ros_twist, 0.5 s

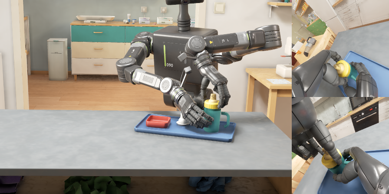R 494 377 57, -27 84 -47, 95 31 0, 53, tips 15 11 124, 21 79 125, 4 80 126, -12 76 121, -27 75 109. L 492 380 113, 1 0 -100, -14 -99 0, 56, tips 15 -11 124, 24 -82 125, 7 -82 126, -10 -43 56, -22 -42 51. Base. Camera 1924 1037 530, -81 -54 -25, -56 83 2

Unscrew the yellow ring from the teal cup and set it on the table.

right_twist: {linear: {x: 0.000, y: 0.000, z: 0.000}, angular: {x: 0.00, y: 0.00, z: 0.00}}
right_gripper: {position: 0.038}
right_thumb: {thumb_x: 0.000, thumb_y: 0.000, thumb_z: 0.000}
right_index: {index_x: 0.000, index_y: 0.000, index_z: 0.000}
right_middle: {middle_x: 0.000, middle_y: 0.000, middle_z: 0.000}
right_ring: {ring_x: 0.000, ring_y: 0.000, ring_z: 0.000}
right_little: {little_x: 0.000, little_y: 0.000, little_z: 0.000}
left_twist: {linear: {x: 0.000, y: 0.000, z: 0.000}, angular: {x: 0.00, y: 0.00, z: -0.77}}
left_gripper: {position: 0.066}
left_thumb: {thumb_x: -0.001, thumb_y: 0.030, thumb_z: 0.000}
left_index: {index_x: 0.000, index_y: -0.019, index_z: 0.000}
left_middle: {middle_x: 0.000, middle_y: -0.021, middle_z: 0.000}
left_ring: {ring_x: 0.000, ring_y: 0.000, ring_z: 0.000}
left_little: {little_x: 0.000, little_y: 0.000, little_z: 0.000}
cmd_vel: {linear: {x: 0.000, y: 0.000}, angular: {z: 0.000}}
